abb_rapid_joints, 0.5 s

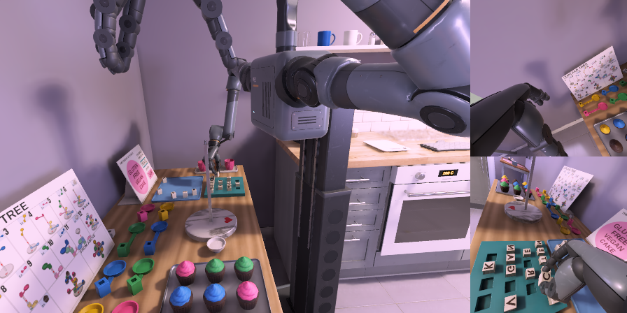R joints 14 108 -92 113 23 27 39, 233 -422 78, -20 14 -97, 77 63 -7, 6, tips 16 30 123, 25 60 125, 6 45 64, -13 42 57. L joints -23 81 66 122 95 -97 20, 391 463 571, 0 0 -100, -100 0 0, 96, tips 17 13 122, 29 -106 123, 6 -107 125, -18 -107 121. Torso joints 790. Base. Camera 395 752 549, -21 -93 -31, -97 23 -3
T_ROB_R: MoveAbsJ [13.8,108.1,-92.5,112.5,22.6,26.5,38.8], vmax, fine, tool0;
T_ROB_R: g_MoveTo 6.0;
T_ROB_R: Set_thumb [15.7,29.8,122.9];
T_ROB_R: Set_index [24.7,59.9,124.7];
T_ROB_R: Set_middle [5.6,44.8,63.7];
T_ROB_R: Set_ring [-13.5,41.8,56.6];
T_ROB_L: MoveAbsJ [-22.8,81.2,66.5,121.9,94.7,-96.7,20.2], vmax, fine, tool0;
T_ROB_L: g_MoveTo 96.0;
T_ROB_L: Set_thumb [16.9,12.7,121.9];
T_ROB_L: Set_index [29.1,-106.0,123.5];
T_ROB_L: Set_middle [5.6,-106.9,124.6];
T_ROB_L: Set_ring [-18.0,-107.0,121.0];
Set_torso [790.5];
Set_base [0.0,0.0,0.0];

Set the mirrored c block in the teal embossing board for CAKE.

T_ROB_R: MoveAbsJ [7.5,109.7,-96.2,115.4,11.2,29.9,25.0], vmax, fine, tool0;
T_ROB_R: g_MoveTo 0.0;
T_ROB_R: Set_thumb [19.7,40.8,119.9];
T_ROB_R: Set_index [23.7,49.4,121.2];
T_ROB_R: Set_middle [5.6,44.8,63.6];
T_ROB_R: Set_ring [-13.5,42.8,56.6];
T_ROB_L: MoveAbsJ [-22.8,81.3,66.4,121.9,94.7,-96.7,20.3], vmax, fine, tool0;
Set_base [0.0,-0.1,0.0];
